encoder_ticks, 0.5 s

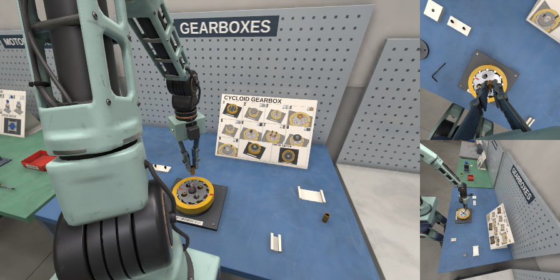R joints -32 18 -23 127 12 37 -46, 395 70 159, 0 0 -100, 72 -69 0, 14. Torso joints 442. Base. Camera -72 -148 584, 80 25 -54, 28 -96 -3
1686,2254,1782,3494,2185,2464,1521,14,442,0,0,2048

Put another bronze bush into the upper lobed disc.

1686,2292,1811,3507,2213,2418,1519,7,442,0,0,2048
